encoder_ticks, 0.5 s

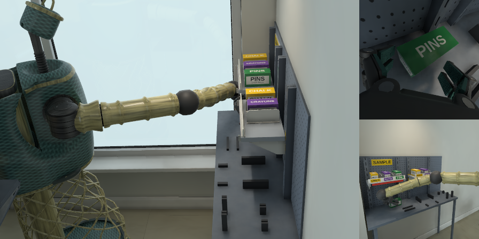R joints 87 10 71 50 60 93 118, 1015 -180 801, 19 -68 -70, -96 -28 0, 108. Torso joints 591. Base. Camera -29 -1779 1898, 32 82 -48, 91 -40 -9
3038,2165,2852,2614,2729,3107,3386,108,591,0,0,2048

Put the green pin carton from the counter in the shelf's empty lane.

3038,2177,2849,2614,2727,3097,3377,108,591,0,0,2048
